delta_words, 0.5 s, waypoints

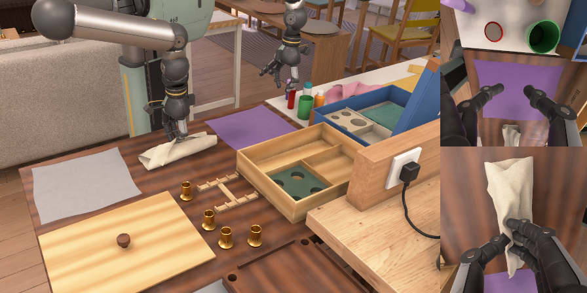R -128 636 1021, -3 100 6, -51 -7 86, 0, tips 0 -11 144, 23 -2 144, 0 5 147, -23 -2 144. L 223 579 1265, -8 100 -5, 51 0 -86, 30, tips 0 25 144, 23 -102 129, 0 -23 147, -23 -102 129. Base. Camera 1505, 0 55 84, 100 0 0

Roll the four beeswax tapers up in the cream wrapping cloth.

R right 6 down 6 near 9 tipaway 4 tipleft 2 open 1t500507497i500499500m500493497r500499500 L right 1 away 1 tipaway 0t500500500i500500500m500500500r500500500 B500500500
